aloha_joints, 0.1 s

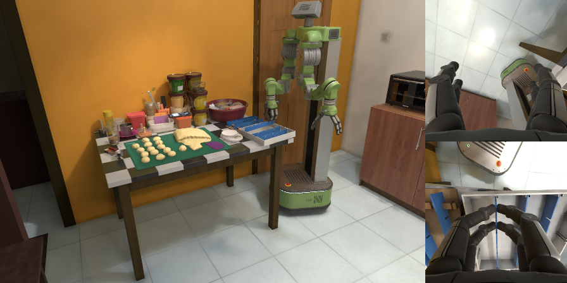R joints -57 1 48 61 123 146 61, 320 181 76, -4 0 -100, -46 89 2, 0, tips 18 -6 146, 18 7 146, -18 7 145, -18 -6 145. L joints 87 -22 81 57 66 -155 113, 103 588 138, 0 0 -100, 69 -72 0, 126, tips 18 74 147, 18 -74 147, -18 -74 147, -18 74 147. Torso joints 677. Base. Camera 853 2129 754, -5 -92 -39, -100 7 -4
[1.513, -0.388, 1.408, 0.998, 1.155, -2.708, 1.977, 1.00, 0.018, 0.074, 0.147, 0.018, -0.074, 0.147, -0.018, -0.074, 0.147, -0.018, 0.074, 0.147, -0.988, 0.015, 0.846, 1.071, 2.152, 2.547, 1.066, 0.00, 0.018, -0.006, 0.146, 0.018, 0.007, 0.146, -0.018, 0.007, 0.145, -0.018, -0.006, 0.145, 0.677, 0.000, 0.000, 0.000]

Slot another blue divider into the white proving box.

[1.512, -0.386, 1.407, 0.998, 1.154, -2.708, 1.977, 1.00, 0.018, 0.074, 0.147, 0.018, -0.074, 0.147, -0.018, -0.074, 0.147, -0.018, 0.074, 0.147, -0.989, 0.015, 0.825, 1.088, 2.164, 2.520, 1.085, 0.00, 0.018, 0.012, 0.135, 0.018, -0.021, 0.129, -0.018, -0.020, 0.130, -0.018, 0.020, 0.130, 0.677, 0.000, 0.000, 0.000]
